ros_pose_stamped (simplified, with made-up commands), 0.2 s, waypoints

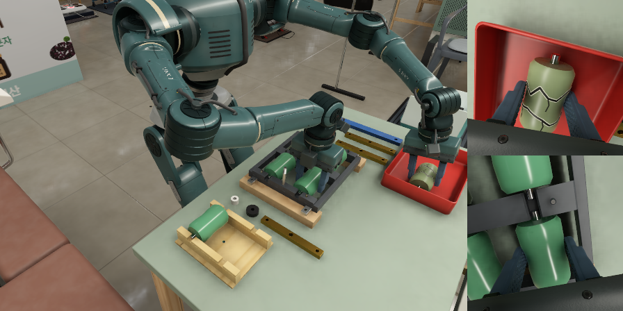R 429 -67 48, 0 1 -100, 100 1 0, 51. L 638 156 33, 18 0 -98, -98 0 -18, 51. Base. Camera 672 -632 600, -52 59 -62, 75 66 -1
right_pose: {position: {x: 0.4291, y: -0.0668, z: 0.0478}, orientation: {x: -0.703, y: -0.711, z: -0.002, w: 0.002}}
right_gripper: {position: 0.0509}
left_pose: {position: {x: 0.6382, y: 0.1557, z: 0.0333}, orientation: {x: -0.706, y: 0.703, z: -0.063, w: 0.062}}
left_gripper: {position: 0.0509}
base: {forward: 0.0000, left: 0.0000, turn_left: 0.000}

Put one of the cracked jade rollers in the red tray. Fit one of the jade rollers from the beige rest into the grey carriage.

right_pose: {position: {x: 0.4291, y: -0.0667, z: 0.0478}, orientation: {x: -0.703, y: -0.711, z: -0.001, w: -0.002}}
right_gripper: {position: 0.0626}
left_pose: {position: {x: 0.6382, y: 0.1557, z: 0.0328}, orientation: {x: -0.706, y: 0.703, z: -0.063, w: 0.062}}
left_gripper: {position: 0.0639}
base: {forward: -0.0002, left: 0.0000, turn_left: 0.000}
